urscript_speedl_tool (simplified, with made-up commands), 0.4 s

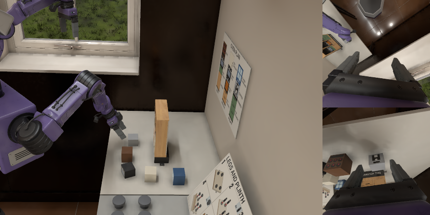R -153 991 1377, 50 86 5, -10 0 100, 76. L -433 504 1533, 0 100 0, -74 0 67, 94. Base. Camera 1069, 3 51 86, 100 -5 0

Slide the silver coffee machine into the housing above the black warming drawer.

right: speedl(in_tool([-0.001, 0.000, 0.097, 0.00, 0.00, 0.00]), a=5)
right: rq_move(49)
left: speedl(in_tool([0.000, 0.000, 0.000, 0.00, 0.00, 0.00]), a=5)
left: rq_move(0)
set_base([0.000, 0.000, 0.000])
